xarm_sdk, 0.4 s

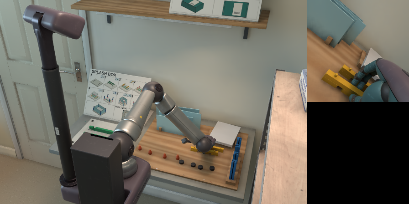R 576 -244 35, 28 1 -96, 96 5 28, 15, tips 15 32 125, 24 62 125, 6 62 125, -10 40 65, -22 39 59. Base. Camera -816 -474 1202, 80 30 -53, 35 -94 -1
arm.set_servo_cartesian([575.7, -243.5, 34.8, 164.0, 0.1, 92.9])
arm.set_gripper_position(136)
arm.move_thumb(14.7, 31.8, 124.6)
arm.move_index(23.7, 62.3, 125.3)
arm.move_middle(6.1, 62.1, 125.1)
arm.move_ring(-9.9, 39.7, 65.5)
arm.move_little(-21.6, 38.9, 59.3)
base.move(0.0, 0.0, 0.0)

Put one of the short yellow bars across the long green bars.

arm.set_servo_cartesian([575.8, -244.1, 34.1, 164.0, 0.1, 92.9])
arm.set_gripper_position(0)
arm.move_thumb(15.7, 41.7, 122.5)
arm.move_index(23.7, 57.4, 125.3)
arm.move_middle(6.1, 57.2, 125.1)
arm.move_ring(-9.9, 39.8, 65.2)
arm.move_little(-21.4, 38.9, 59.4)
